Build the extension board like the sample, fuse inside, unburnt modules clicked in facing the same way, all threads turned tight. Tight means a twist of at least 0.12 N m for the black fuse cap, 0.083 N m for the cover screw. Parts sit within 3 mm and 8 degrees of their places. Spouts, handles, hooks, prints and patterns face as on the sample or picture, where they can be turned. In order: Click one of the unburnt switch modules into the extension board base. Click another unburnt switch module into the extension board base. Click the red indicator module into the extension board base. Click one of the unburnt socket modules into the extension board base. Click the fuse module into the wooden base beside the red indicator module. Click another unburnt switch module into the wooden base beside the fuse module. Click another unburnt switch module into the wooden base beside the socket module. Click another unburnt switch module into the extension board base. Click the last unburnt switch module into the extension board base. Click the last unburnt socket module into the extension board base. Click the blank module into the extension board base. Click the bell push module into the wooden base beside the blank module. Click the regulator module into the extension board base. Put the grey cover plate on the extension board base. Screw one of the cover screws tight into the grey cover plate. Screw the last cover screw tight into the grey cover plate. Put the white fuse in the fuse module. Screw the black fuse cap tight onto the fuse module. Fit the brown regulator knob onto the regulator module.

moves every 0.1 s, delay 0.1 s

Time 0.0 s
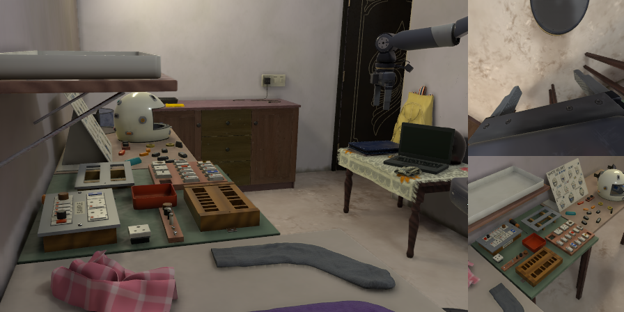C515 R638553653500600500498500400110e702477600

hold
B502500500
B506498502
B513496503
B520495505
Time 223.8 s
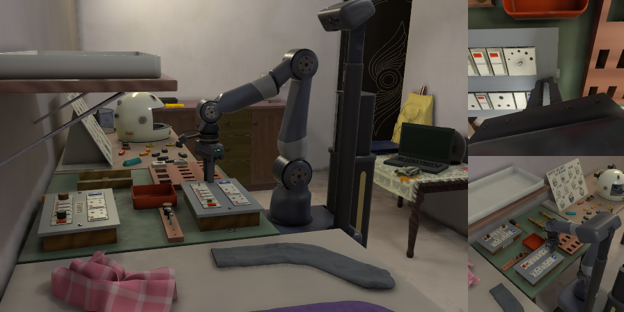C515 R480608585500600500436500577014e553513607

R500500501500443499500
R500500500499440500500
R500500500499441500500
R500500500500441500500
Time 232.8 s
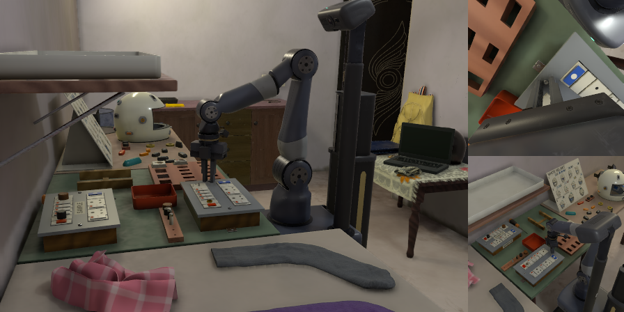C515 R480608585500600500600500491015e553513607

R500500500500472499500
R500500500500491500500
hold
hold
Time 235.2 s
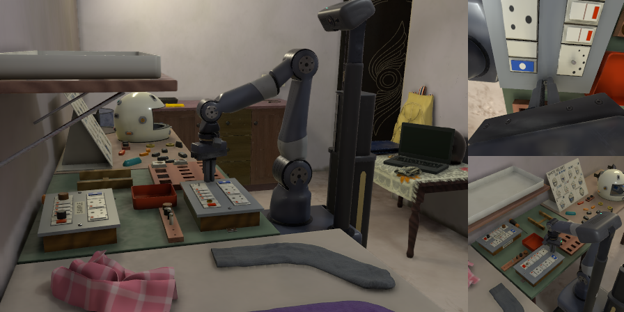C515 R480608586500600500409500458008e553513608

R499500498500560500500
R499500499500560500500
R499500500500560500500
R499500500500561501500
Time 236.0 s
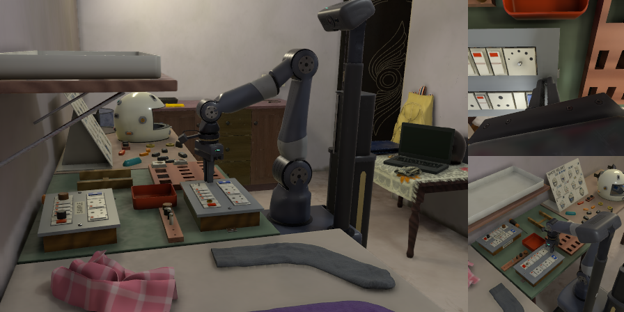C515 R480608585500600500449500586008e553513607

R501500500500500500510
R501500500500500500506
hold
hold
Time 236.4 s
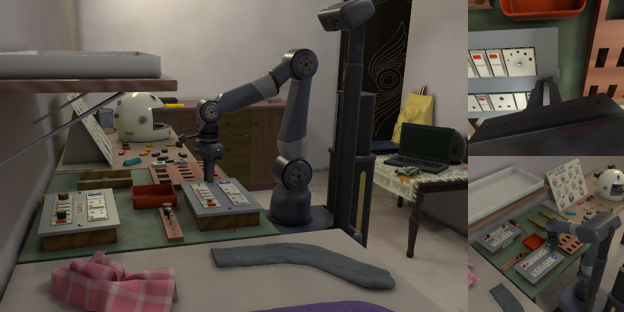C515 R480608585500600500449500586014e553513607

hold
hold
R500494501500500500512
R499489499
R497487492500499500500
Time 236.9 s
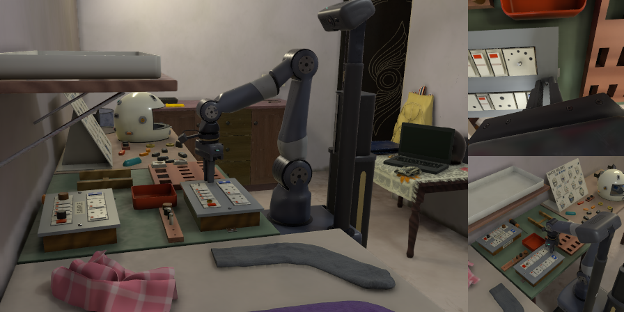C515 R480606585500600500449500586023e554513608

R494488484500496500500
R490492471500487500500
R486498460500477499500
R483502453499470499500
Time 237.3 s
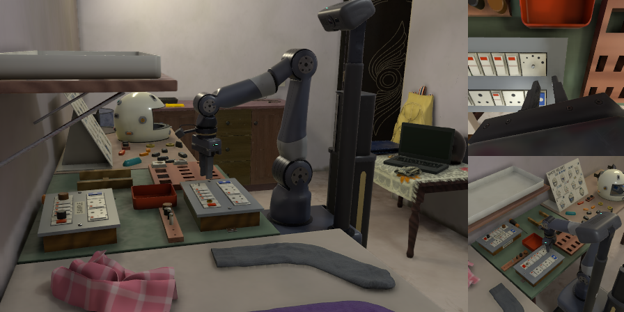C515 R477602576500600500438500579026e547513605

R483504451499467500500
R483505451499466501500
R483505451499465500500
R483504451499465500500
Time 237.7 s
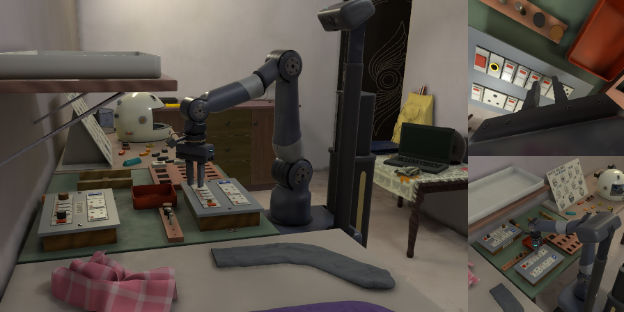C515 R469604554500600500408500540026e534515595

R483504452499467500500
R483504453499467500500
R484505455499469500500
R486505461499477501500
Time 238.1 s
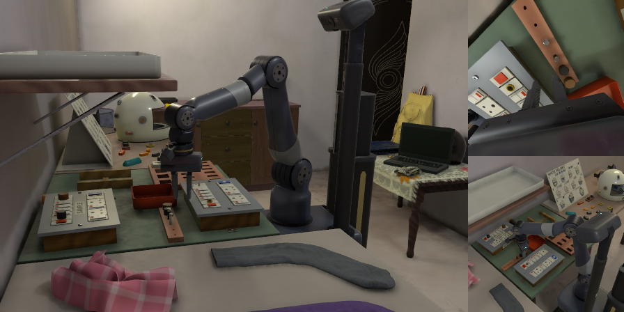C515 R461606530501600500401501484026e522521583

R490504470499486501500
R494503481
R497504490
R499502498500500500500
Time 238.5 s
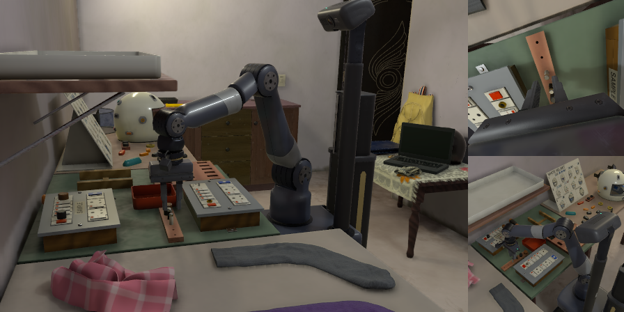C515 R458608521500600500404500472026e518525576

hold
R500499501
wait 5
R501499502
hold
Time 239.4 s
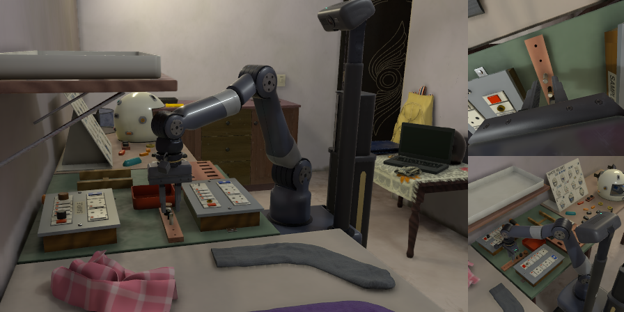C515 R458608521500600500404500472026e518525576

hold
hold
R501504502
R501508502
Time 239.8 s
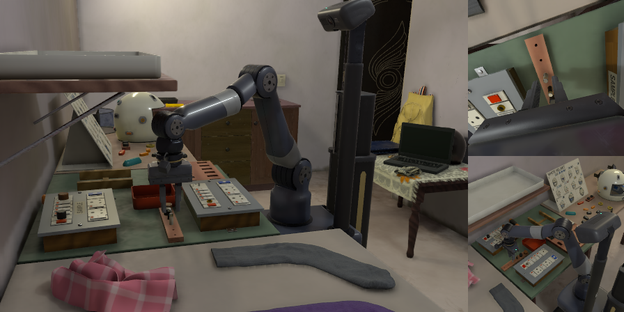C515 R458609521500600500404500472026e518525576

R501508501
R501505501
R501503501
hold
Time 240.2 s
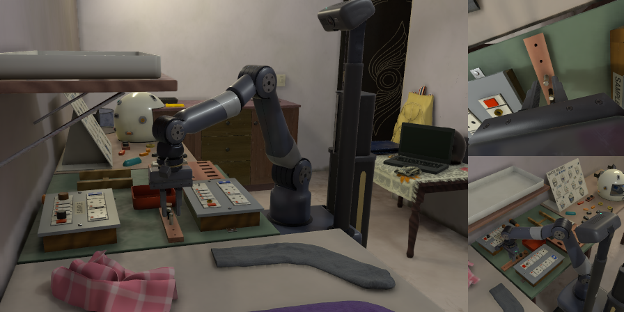C515 R459612521500600500404500472026e517525576

hold
R500499501500500500481
hold
hold
hold
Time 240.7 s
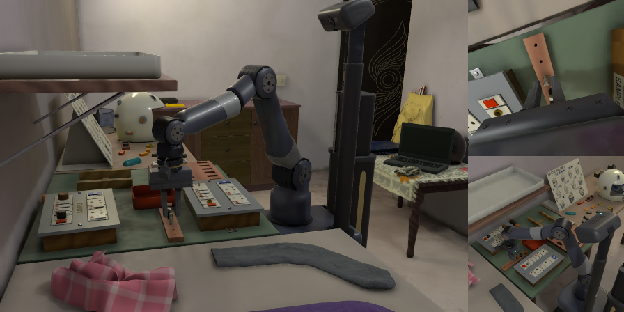C515 R458612521500600500404500472013e517526576

hold
hold
R501499501500500500497
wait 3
R500494501
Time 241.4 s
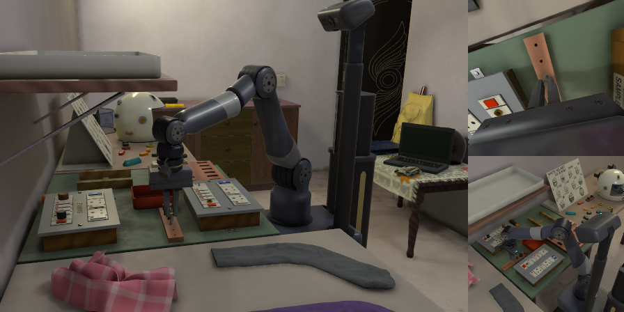C515 R459612521500600500404500472009e517526576

R500487501
R500479501
R503474503
R512474508
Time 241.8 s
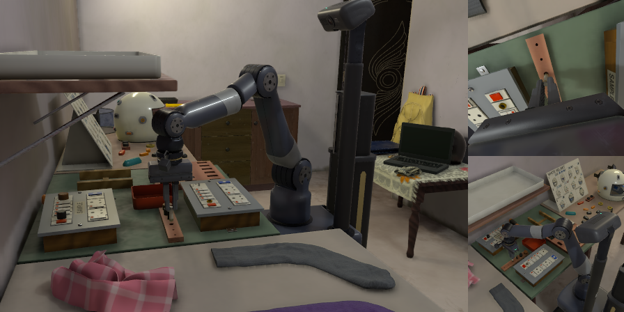C515 R459604521500600500404500472009e519524577

R523479514
R535484521
R542488526
R540492525499501500500
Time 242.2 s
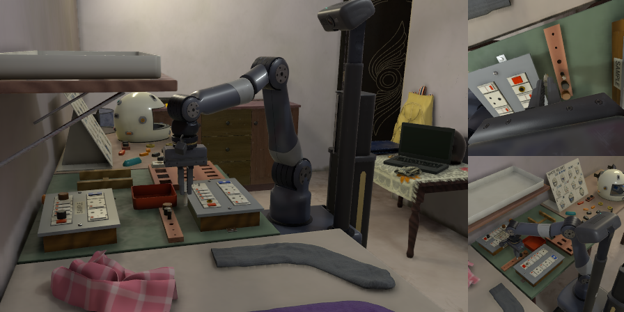C515 R473597529500600500404500472009e531517587

R533495521
R522499514
R511501507
R504501503
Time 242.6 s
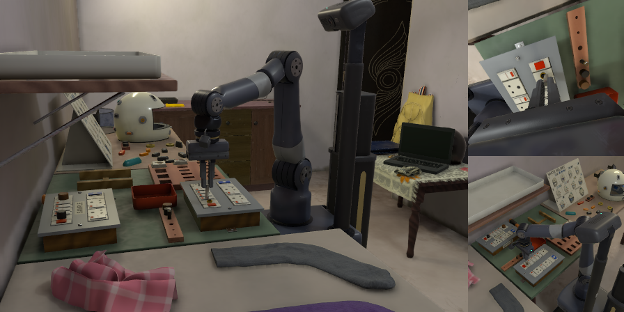C515 R483596536500600499404500473009e539515595

hold
R500500501
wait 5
R500500500
hold
hold
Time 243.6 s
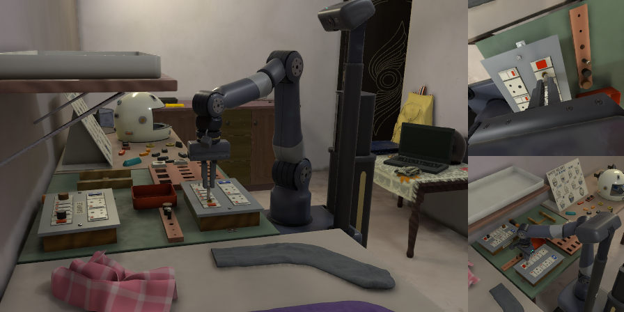C515 R483596536500600499404500473009e539515595

hold
R501501501
R502504502
R502505502
R501505501
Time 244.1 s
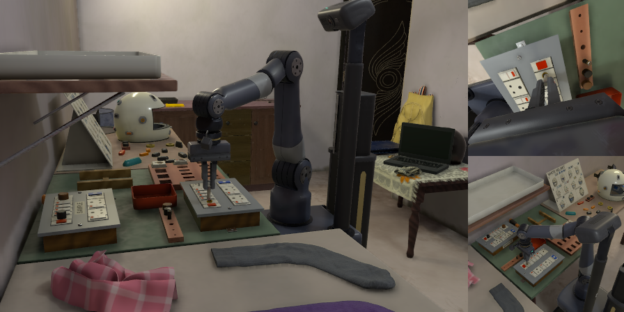C515 R483597536500600499404500473009e539515595

hold
hold
R500500501
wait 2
R500503500
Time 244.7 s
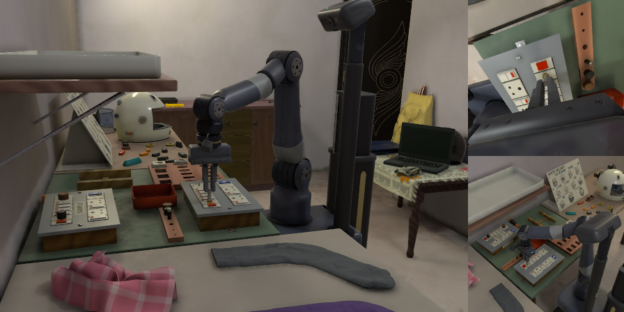C515 R483599536500600499404500473009e539515595

R500506500
R500510501
R501511501500500500500
R501510501
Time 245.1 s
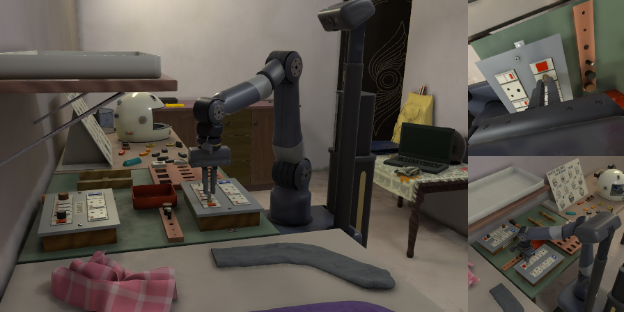C515 R483602536500600499404500473009e538515594

R500507500
R500505500
R500503501
R500502501
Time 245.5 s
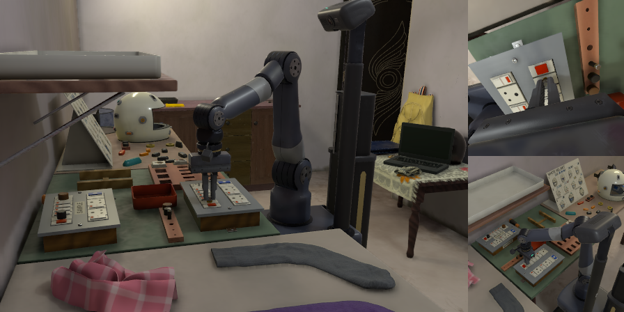C515 R484605536500600500404500473009e538515593

hold
hold
R500500501500500500513
hold
hold
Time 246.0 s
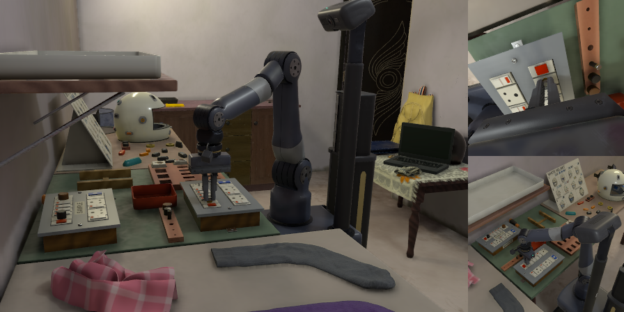C515 R483605536500600500404500473016e538515593

hold
hold
hold
R500495501500500500514
R498490501500498500500
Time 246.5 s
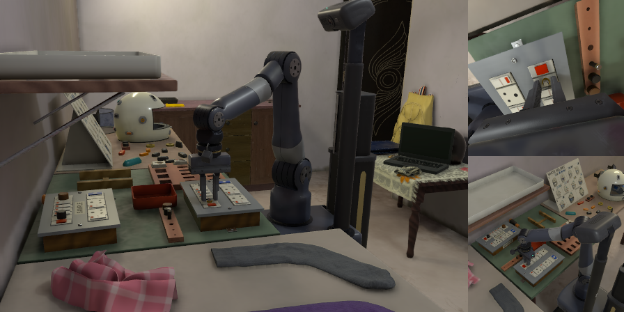C515 R483605536500600500404500473022e538515593

R492490501500490500500
R486493502500480500500
R485497503500468500500
R486500502500459500500
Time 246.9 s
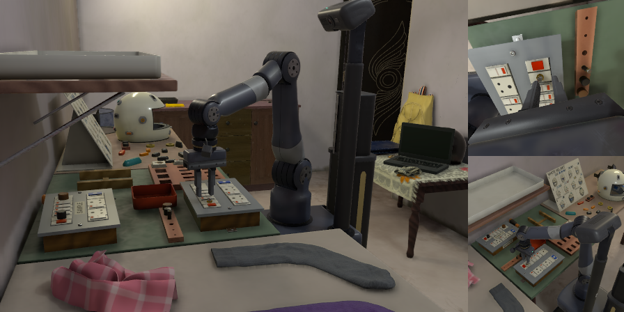C515 R479602536500600500416500446035e536516592

R487502502500455500500
R488502502500453500500
R488503502500453500500
R488503502500454500500
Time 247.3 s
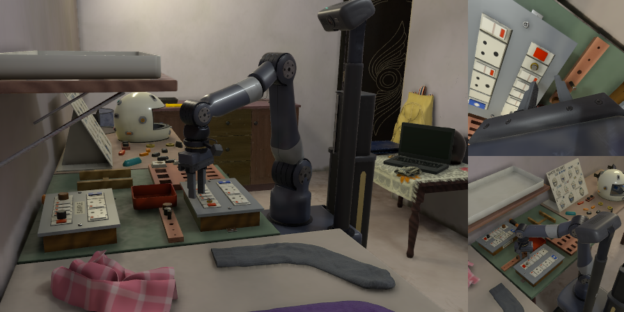C515 R473603537500600500468500405036e532517590

R488503502500453500500
R488503502500453500500
R488503502499454500500
R488503502499454500500
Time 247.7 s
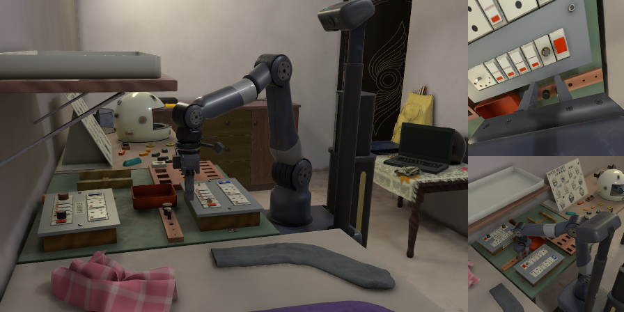C515 R468604537500600499537499407036e529518589

R488503502500454500500
R488503502500453500500
R488504502500454500500
R489504502500454500500
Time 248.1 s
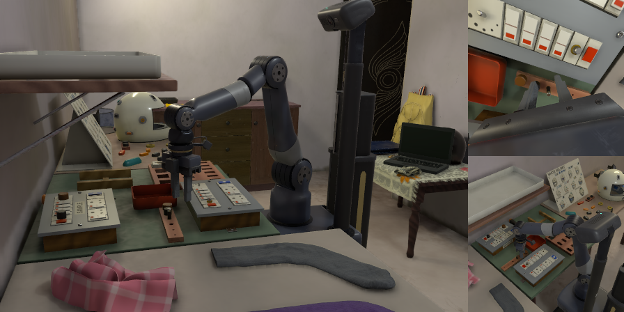C515 R462606538501600499588499452036e525519587

R489503502500454500500
R488504502500455500500
R486506503500462500500
R486509503500471500500
